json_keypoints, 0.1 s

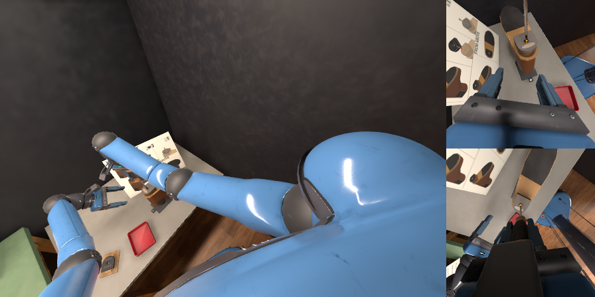R 617 130 377, 0 0 -100, -52 -85 0, 30. L 626 241 252, 9 -72 -69, -97 9 -22, 70. Base. Camera 97 -40 986, 56 -33 -76, -51 -86 0
{"right": {"points": [617.4, 130.5, 496.7, 630.3, 151.5, 376.6, 604.1, 108.7, 376.8]}, "left": {"points": [615.6, 327.3, 334.6, 582.2, 245.3, 242.0, 669.7, 237.0, 261.5]}, "base": [0.0, 0.0, 0.000]}

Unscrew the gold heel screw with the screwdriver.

{"right": {"points": [618.0, 129.2, 496.8, 626.8, 134.3, 376.8, 609.4, 124.4, 376.7]}, "left": {"points": [615.6, 327.3, 334.5, 582.2, 245.2, 241.9, 669.7, 236.9, 261.5]}, "base": [0.1, 0.0, 0.000]}
